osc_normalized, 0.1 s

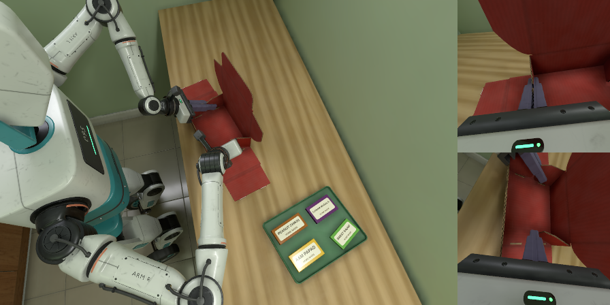R 505 -92 895, 38 46 -80, 92 -12 36, 0. L 537 103 887, 84 -1 -55, -1 -100 0, 2. Base. Camera 353 -449 1685, 17 39 -91, 89 -46 -3

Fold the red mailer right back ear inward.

[-0.051, -0.120, 0.005, 0.024, 0.049, -0.009, 0.99, 0.000, 0.000, 0.000, 0.000, 0.000, 0.000, 1.00, 0.000, 0.000, 0.000]
